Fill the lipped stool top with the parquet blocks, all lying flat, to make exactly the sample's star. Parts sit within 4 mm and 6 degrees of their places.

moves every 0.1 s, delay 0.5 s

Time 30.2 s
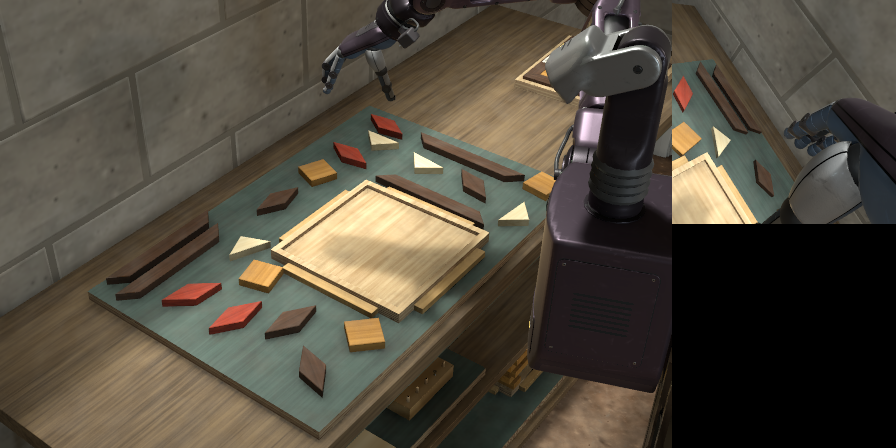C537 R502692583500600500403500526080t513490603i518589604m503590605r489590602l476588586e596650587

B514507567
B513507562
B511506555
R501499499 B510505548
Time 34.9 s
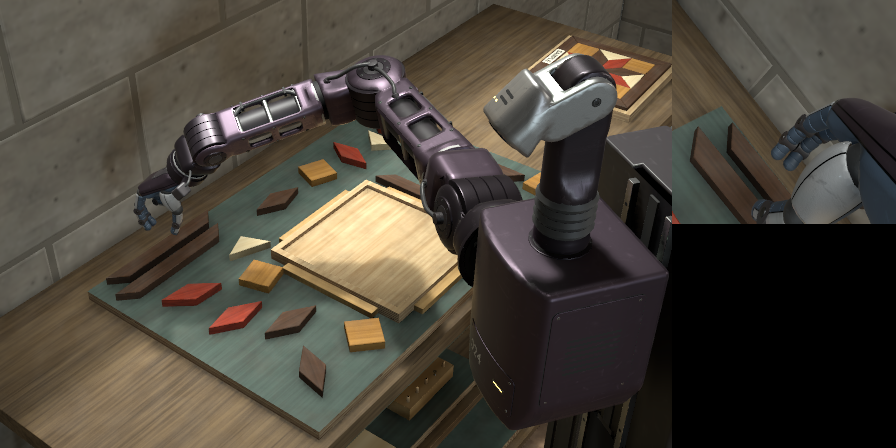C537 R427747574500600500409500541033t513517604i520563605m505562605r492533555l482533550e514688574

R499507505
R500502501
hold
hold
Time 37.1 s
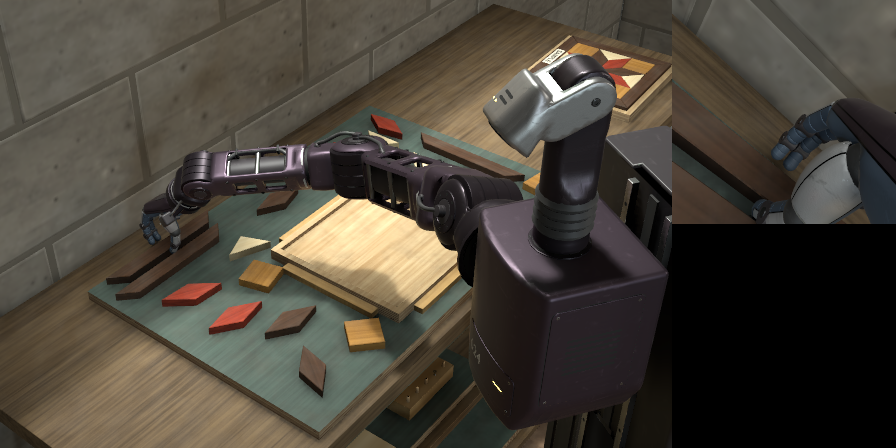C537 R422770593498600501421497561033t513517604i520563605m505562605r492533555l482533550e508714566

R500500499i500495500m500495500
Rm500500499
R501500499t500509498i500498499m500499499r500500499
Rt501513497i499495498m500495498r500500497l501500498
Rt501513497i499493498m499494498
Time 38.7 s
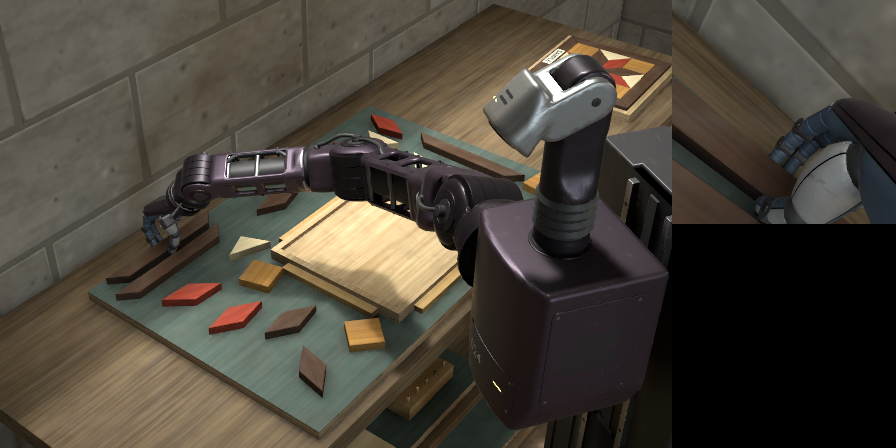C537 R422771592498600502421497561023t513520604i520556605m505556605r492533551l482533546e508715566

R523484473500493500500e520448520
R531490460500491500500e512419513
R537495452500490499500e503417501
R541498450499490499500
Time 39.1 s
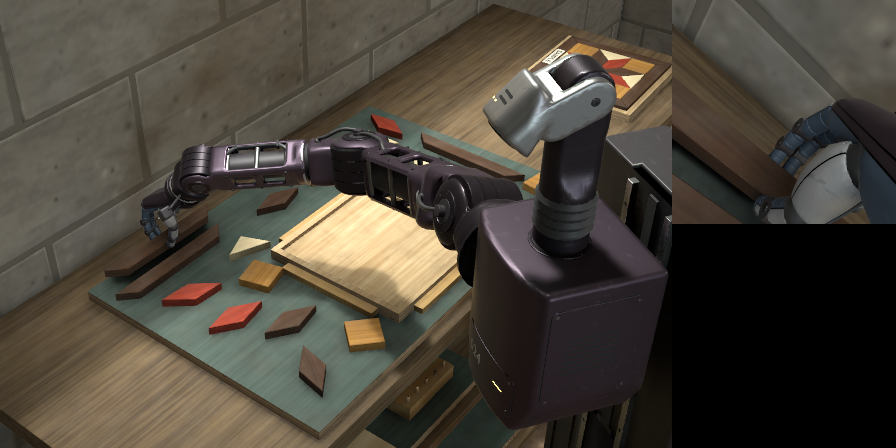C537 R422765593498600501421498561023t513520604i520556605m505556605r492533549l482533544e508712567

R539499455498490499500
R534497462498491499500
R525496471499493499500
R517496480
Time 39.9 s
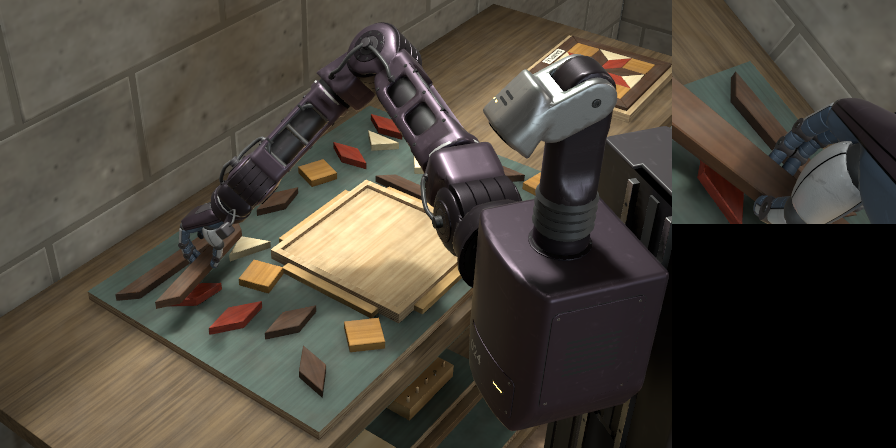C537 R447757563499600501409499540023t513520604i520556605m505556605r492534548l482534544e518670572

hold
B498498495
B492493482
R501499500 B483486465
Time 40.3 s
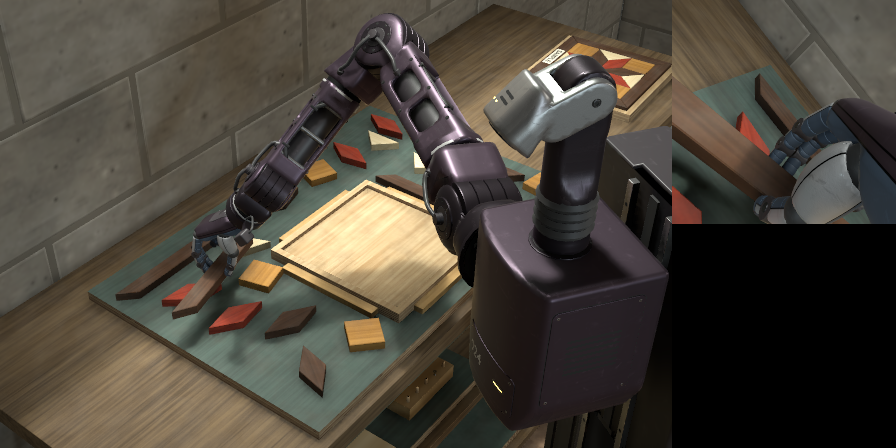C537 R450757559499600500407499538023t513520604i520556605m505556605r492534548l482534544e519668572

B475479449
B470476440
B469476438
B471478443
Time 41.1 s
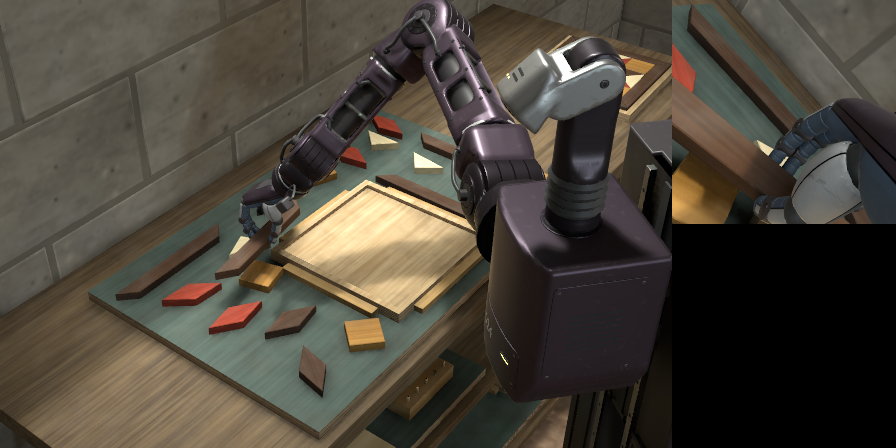C537 R475757591500600500415500552023t513520604i520556605m505556605r492534548l482534544e549668594

hold
hold
hold
hold
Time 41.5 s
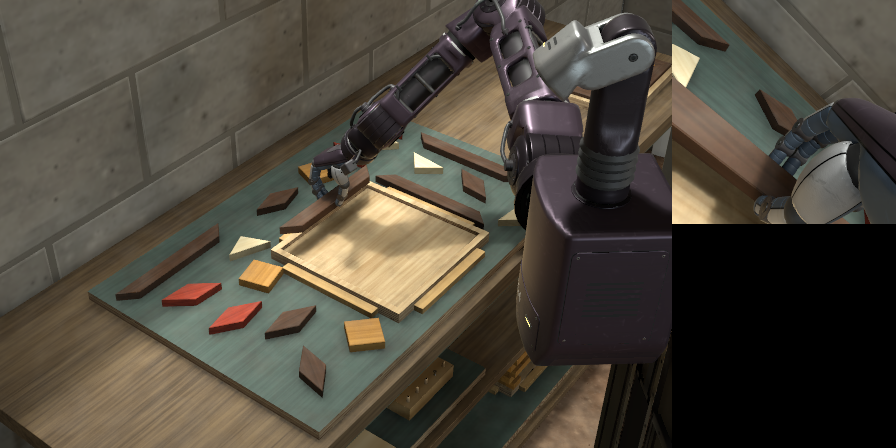C537 R496756610499600500421499562023t513520604i520556605m505556605r492534548l482534544e565669603

hold
hold
R500509500501500501500
R500517501502501502500
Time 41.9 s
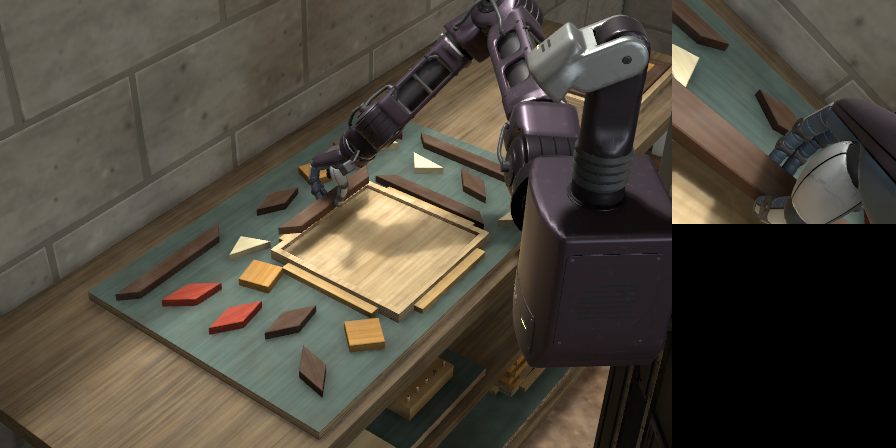C537 R494757608500600500421499561023t513520604i520556605m505556605r492534548l482534544e564669602

R500518502500501503500
R500513501497500503500
R501509499
R501507499499500501500
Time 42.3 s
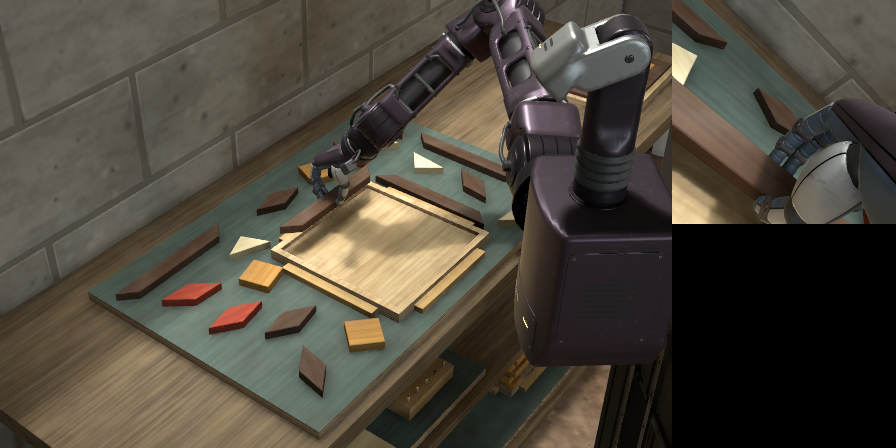C537 R495757609500600500421499561023t513520604i520556605m505556605r492534548l482534544e564669603

R501504501
R502502502
R502500502
R501499501
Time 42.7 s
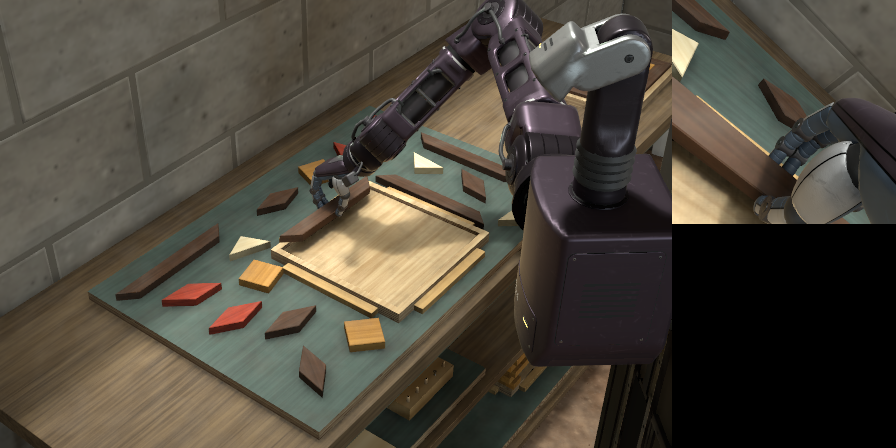C537 R495764610496600499421497562023t513520604i520556605m505556605r492534548l482534544e564675604

R500501500501500499500
R500503500502500498500
R499503499503500498500
R498502499503500498500
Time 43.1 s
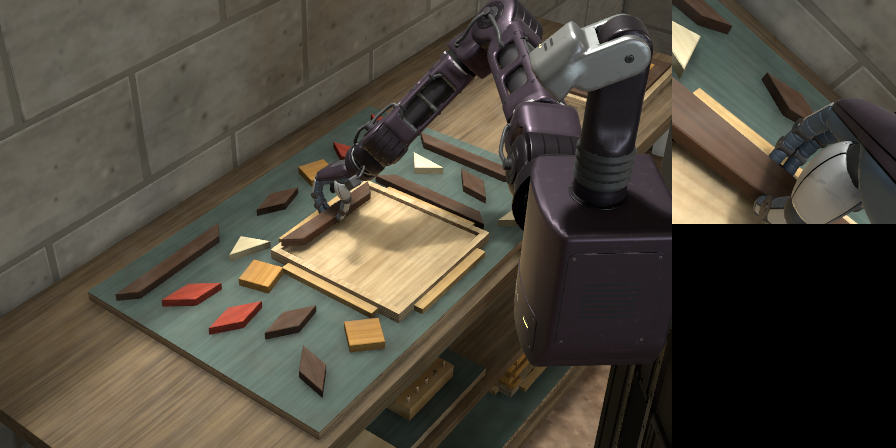C537 R495766610495600498422497562023t513520604i520556605m505556605r492534548l482534544e565676604

R498501499
R498501500
hold
hold
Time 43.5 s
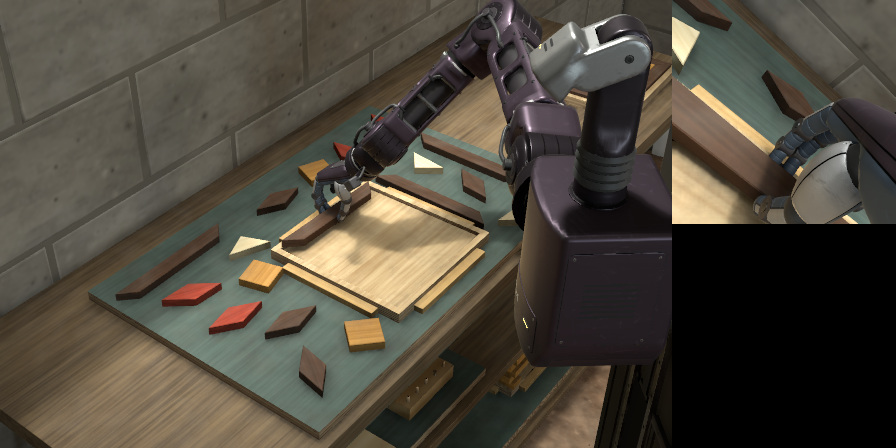C537 R495767611497600500421497562023t513520604i520556605m505556605r492534548l482534544e564677605

hold
Rt500507498i499497499m500497499r500501500
R499501499t500501500i500501500m500500501r500500499
Rt500498500i500502500m500502500r500499500
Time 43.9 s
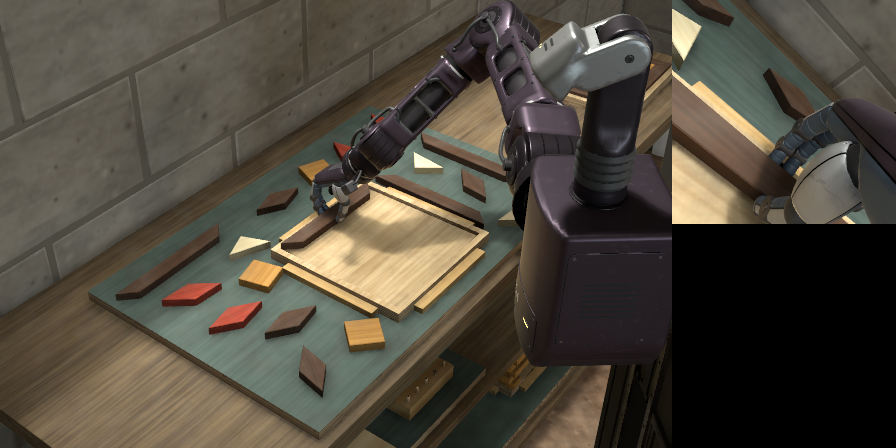C537 R495767611498600502421497562023t513520604i520555605m505556605r492534548l482534544e564679605

Rt500497500i500505500m500505500r500499500
Rt500497500i500505500m500506500
hold
Rt500499500
Ri501503501
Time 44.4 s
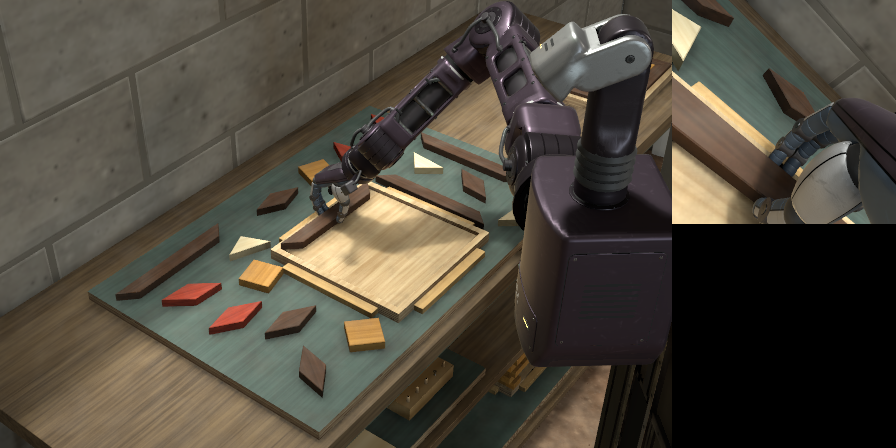C537 R495767611498600502421497562025t513518605i520556605m505555605r492534548l482534544e564679605

R500499500m500502501
R500498500
R499493499499500499500i500502500
R499484498498500498500t500501500m500501500r500500501l500500501
R500483498r500500503l500499503
R500490499r500501505
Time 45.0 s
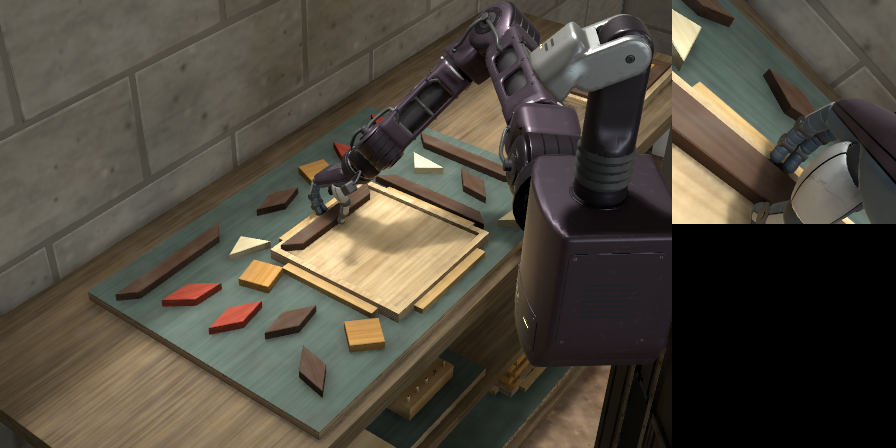C537 R494767611498600502421497562032t513515604i520560605m505560605r492533548l482534544e564679605

Rl500499505
Rr500500503
hold
Rr500500502
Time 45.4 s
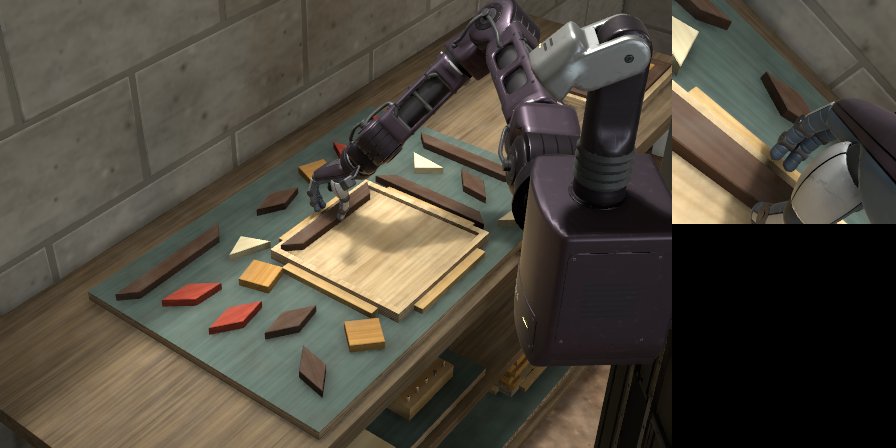C537 R494764611499600501421499562034t513515604i520562605m505562606r492533548l482534544e564676604

hold
R500500499
hold
R500500499
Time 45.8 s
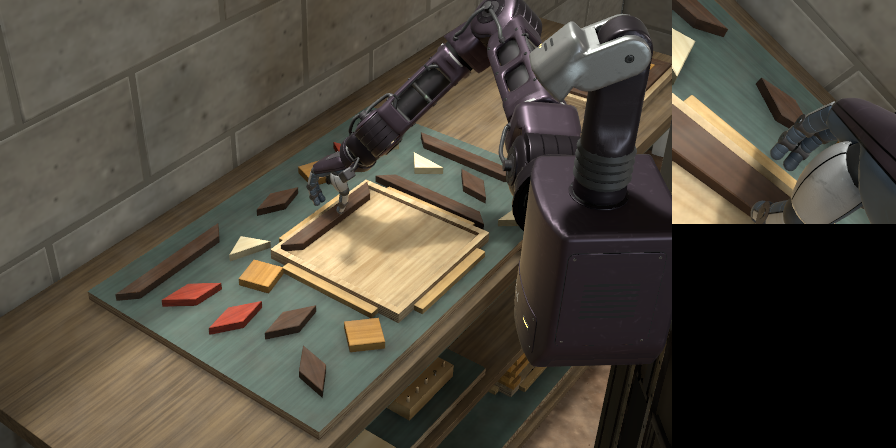C537 R494762611500600500421500562034t513516604i520562605m505563606r492534553l482533549e564674604

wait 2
R489495494t500499500i500502500m500501500
R477491489
R463491483
R455492481t500499500
R452494480
R451495479
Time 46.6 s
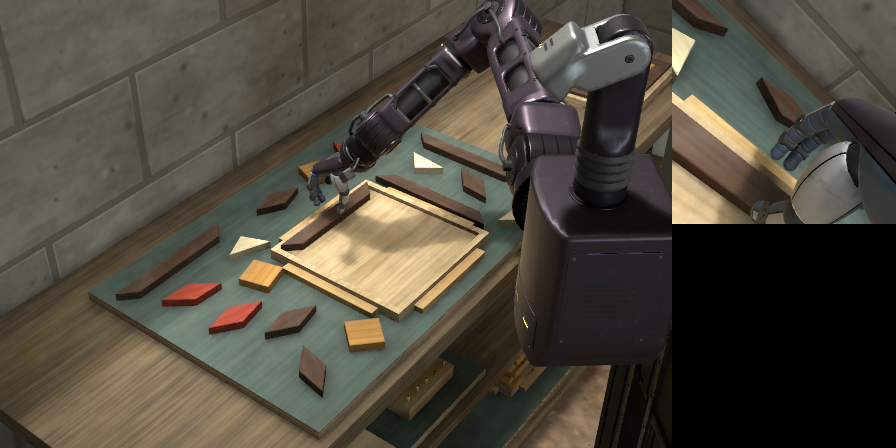C537 R494762611500600500421500562034t513516604i520562605m505563606r492534555l482533550e564674604

R451497478500499500500
R450499476e452537475
R450501476e451517476
R450502477e451506476
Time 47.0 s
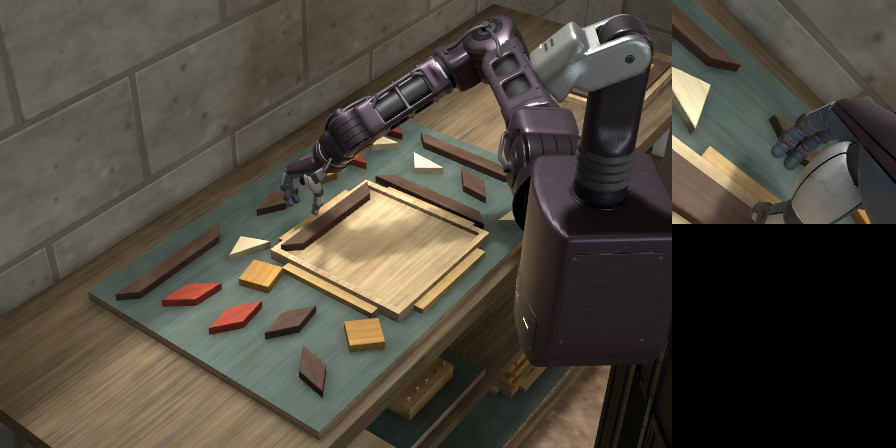C537 R481759605500600500421500562036t513515604i520564605m505564606r492534555l482533550e561689605

R452504478e454503473
R453506480r500500501e456504469
R458507481
R466508485
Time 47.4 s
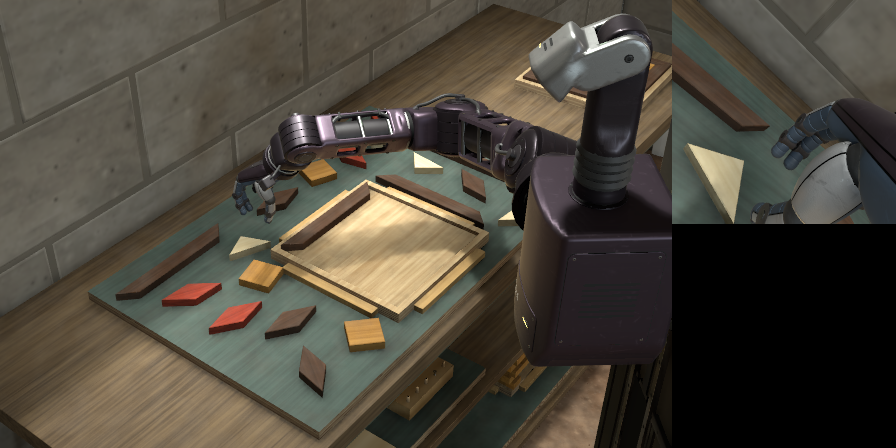C537 R461758596501600499421501561036t513515604i520564605m505564606r492534555l482533550e546717597

R477508490
R486508494501499501500
R494505498
hold
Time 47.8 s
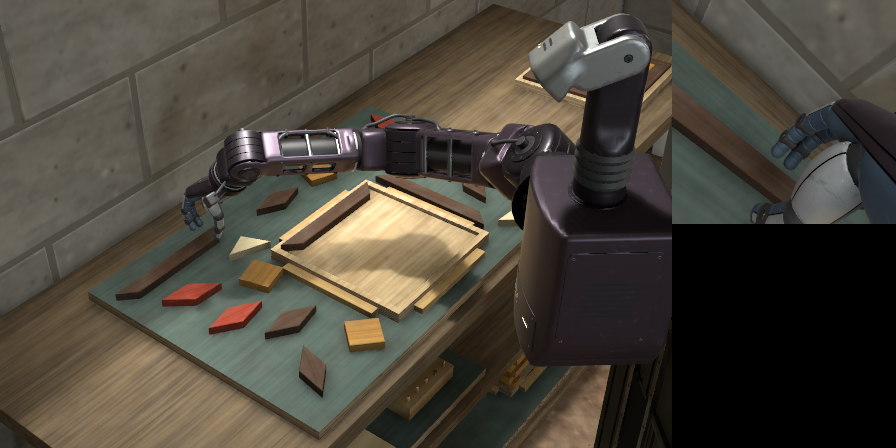C537 R440759587501600499421501561037t513515604i520564605m505564606r492534555l482533550e525719585

R501500499
hold
hold
hold
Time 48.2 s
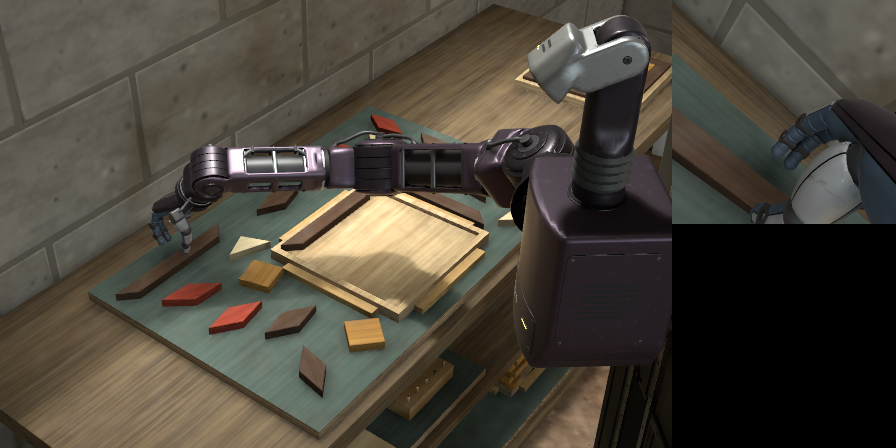C537 R429762582501600500420501561037t513515604i520564605m505564606r492534556l482533550e515720575

R502499500
hold
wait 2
R501506499500501501500
R502513498501501502500
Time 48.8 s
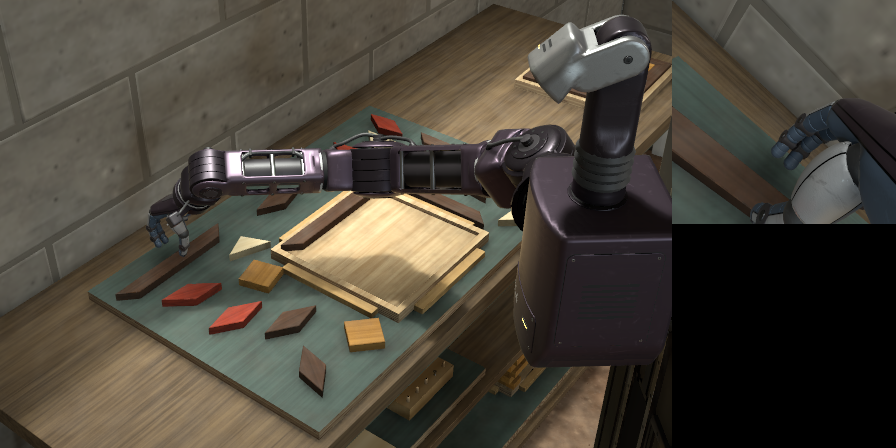C537 R428763582500600500420500560037t513515604i520564605m505564606r492534556l482533550e515720574

R502515498501500502500
R501513499
R501509499
R501506499
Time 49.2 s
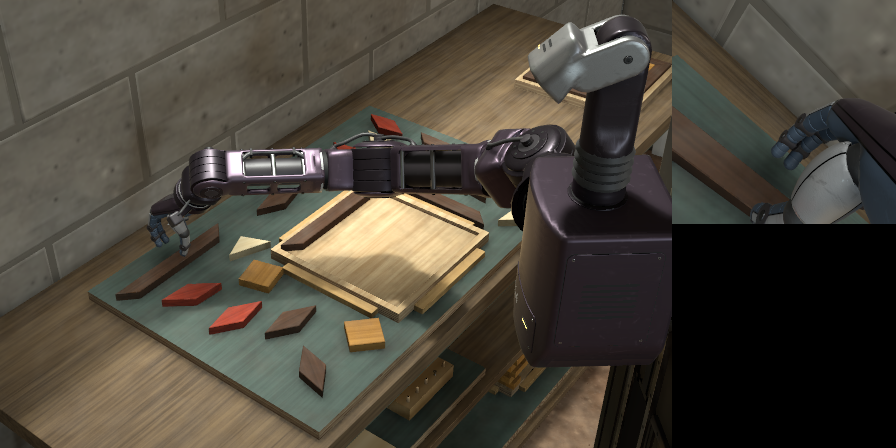C537 R428763582500600500420500560037t513515604i520564605m505564606r492534556l482533550e515721574

hold
hold
hold
Rt500512500i500488500m500489500
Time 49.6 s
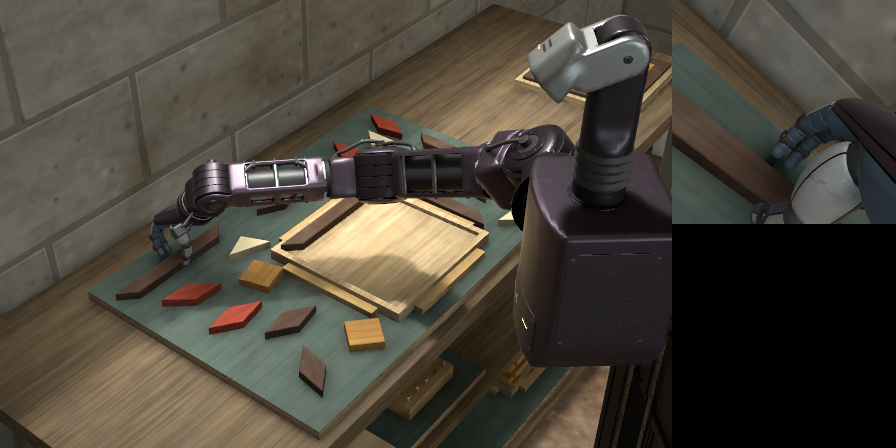C537 R428769582498600501421498561037t513515604i520564605m505564606r492534556l482533550e516723574

Rt500504500i499498500m500497499r500500499
Rt500503500i499496500m500496500r499500500
Rt500502499i499497499m500498499
Rt501508499i500493499m500494499r500500499
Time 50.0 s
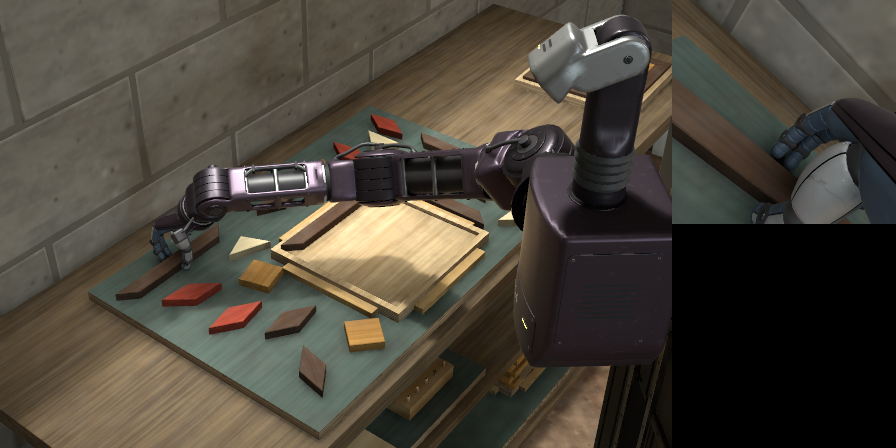C537 R428771582498600501421498561037t513515604i520564605m505564606r492534556l482533550e516724573

Rt501513497i500492498m500492497r500500497l501500498
R501497499t501515496
R501493499501500501500i499493498
R501485499501500500500r500500498l501501498
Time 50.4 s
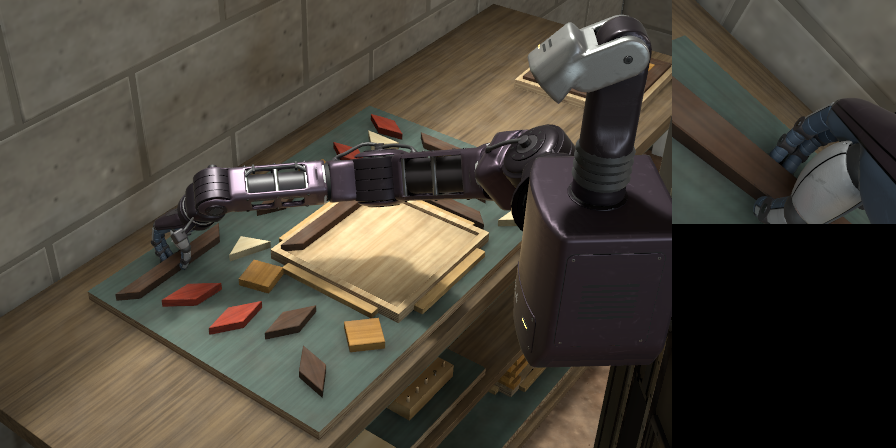C537 R428771582498600501421498561027t513519605i520559606m505559606r492534555l482533550e516724573

R501476499499500499500r500500498
R507474498498496498500r500500498l500500498
R518480497499489499500
R533487495500481499500r500500498l500500498
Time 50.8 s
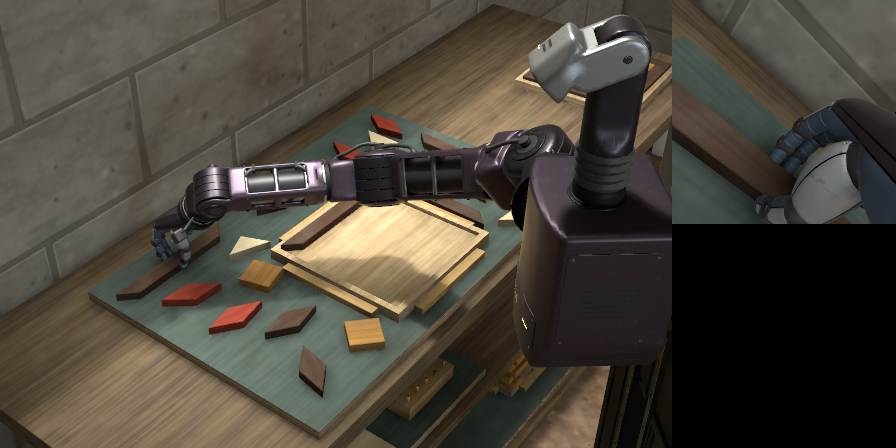C537 R428770582498600501421497561023t513521604i520557605m505557605r491534553l482533548e516723574

R545490493500473500500e547490542
R553492491500468500500
R557494490500466500500r500501498l500501499
R555496490500466499500
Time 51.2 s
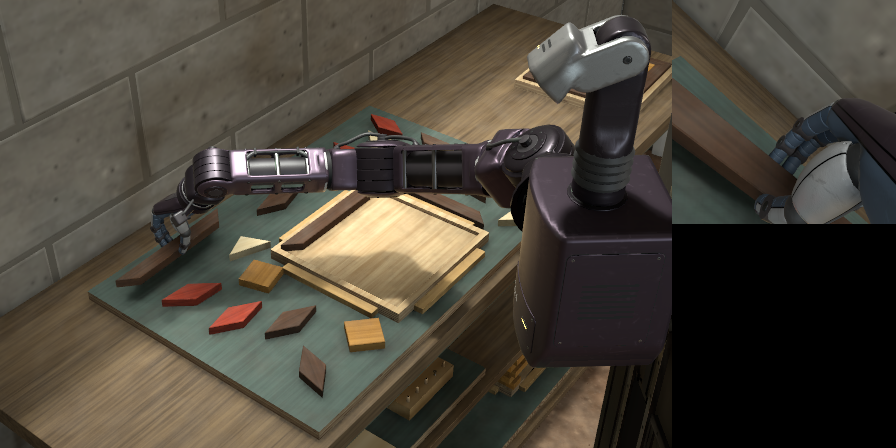C537 R431761581499600500417499555023t513521604i520557605m505557605r492534551l482533546e519721579

R555498490500466499500
R554499490499466499500
R555500490499466499500
R555502490499466499500
